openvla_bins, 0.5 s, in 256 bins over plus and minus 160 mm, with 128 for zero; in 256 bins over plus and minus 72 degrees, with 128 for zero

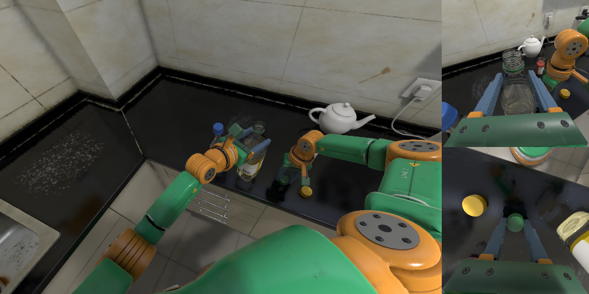R 240 121 656, -2 59 81, -98 -19 11, 36. L 113 -32 526, 68 -34 65, 70 57 -43, 55. Camera 1414, 0 -60 -80

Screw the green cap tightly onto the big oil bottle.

127 95 87 133 126 124 83 127 128 128 128 128 128 143
